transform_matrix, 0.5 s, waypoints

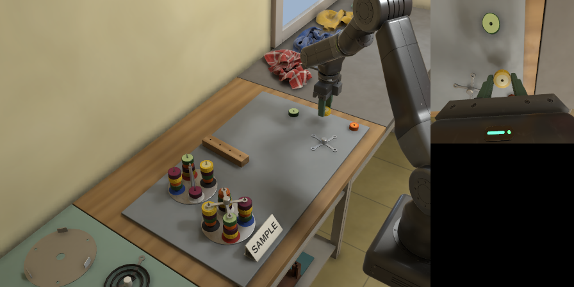R 517 -348 64, 0 0 -100, 0 -100 0, 39. Base. Camera -3 862 983, 50 -59 -63, -79 -60 -6
matrix: 1.000 0.000 0.005 0.517 0.000 -1.000 0.000 -0.348 0.005 0.000 -1.000 0.064; gripper: 0.039
base: 0.000 0.000 0.000

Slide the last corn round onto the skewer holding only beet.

matrix: 1.000 0.000 0.003 0.557 0.000 -1.000 0.000 -0.200 0.003 0.000 -1.000 0.129; gripper: 0.037
